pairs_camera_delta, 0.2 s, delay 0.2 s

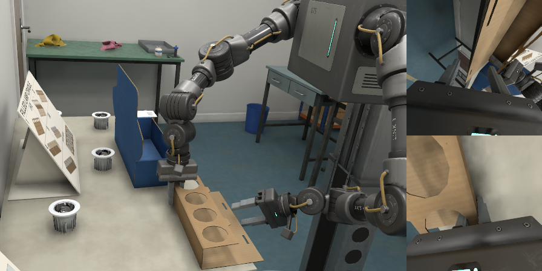R -85 192 1143, -9 95 31, -95 1 -31, 15. L 108 228 1103, -88 26 39, -44 -75 -49, 60. Base. Camera 633, 11 -92 -38

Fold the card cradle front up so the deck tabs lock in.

R: position x=+0 y=+7 z=+2 rotation rx=-0.1 ry=-0.3 rz=-0.2 grip=-15 | L: position x=-33 y=-22 z=-22 rotation rx=+0.9 ry=+1.2 rz=-2.8 | base forward=+0 left=+0 turn_left=+0.0
